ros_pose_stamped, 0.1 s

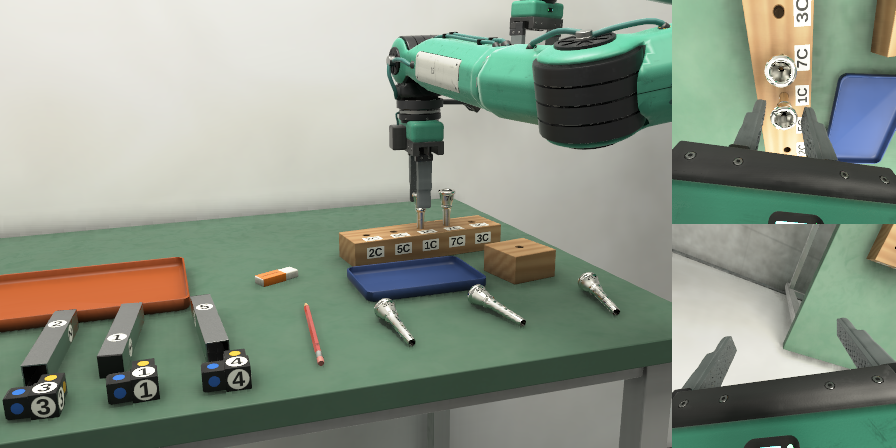R 667 -28 267, 2 3 -100, 8 100 4, 110. L 698 310 90, 0 0 -100, -71 70 0, 39. Camera 140 1192 319, 62 -75 -25, -78 -63 -3
right_pose: {position: {x: 0.6666, y: -0.0275, z: 0.2670}, orientation: {x: 0.041, y: 0.999, z: 0.017, w: 0.008}}
right_gripper: {position: 0.1100}
left_pose: {position: {x: 0.6979, y: 0.3097, z: 0.0905}, orientation: {x: 0.385, y: -0.923, z: 0.000, w: 0.002}}
left_gripper: {position: 0.0390}

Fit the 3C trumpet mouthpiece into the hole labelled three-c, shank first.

right_pose: {position: {x: 0.6668, y: -0.0275, z: 0.2670}, orientation: {x: 0.041, y: 0.999, z: 0.017, w: 0.008}}
left_pose: {position: {x: 0.6945, y: 0.3123, z: 0.1131}, orientation: {x: 0.373, y: -0.928, z: 0.000, w: 0.012}}
